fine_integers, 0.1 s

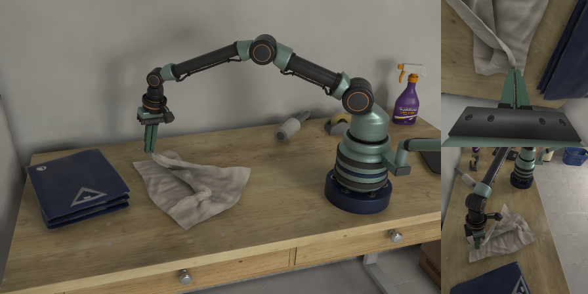R 547 -270 73, 17 -8 -98, 94 32 14, 2. Camera 587 870 718, -19 -85 -50, -97 23 -1
54696,-27012,7321,17277,23929,472,247

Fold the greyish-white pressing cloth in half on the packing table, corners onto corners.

56834,-26996,5617,17186,23794,569,362
